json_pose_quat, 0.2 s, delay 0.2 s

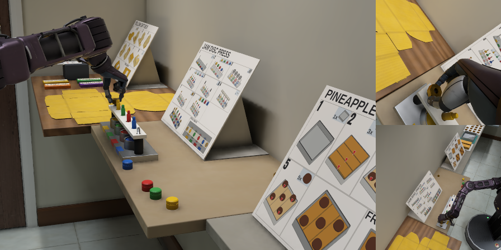R 626 78 95, 0 0 -100, 99 -17 0, 11, tips 12 23 104, 13 56 105, 5 38 53, -9 36 47, -18 35 43. Base. Camera -423 -1148 463, 72 63 -27, 66 -75 1
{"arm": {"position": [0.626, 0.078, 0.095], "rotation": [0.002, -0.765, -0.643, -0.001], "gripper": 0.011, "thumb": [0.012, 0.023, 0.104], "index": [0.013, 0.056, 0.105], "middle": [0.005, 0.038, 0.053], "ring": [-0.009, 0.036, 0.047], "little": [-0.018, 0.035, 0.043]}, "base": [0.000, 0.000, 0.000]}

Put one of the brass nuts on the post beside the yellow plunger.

{"arm": {"position": [0.626, 0.078, 0.092], "rotation": [0.002, -0.765, -0.643, -0.002], "gripper": 0.013, "thumb": [0.012, 0.020, 0.104], "index": [0.013, 0.058, 0.105], "middle": [0.005, 0.037, 0.054]}}
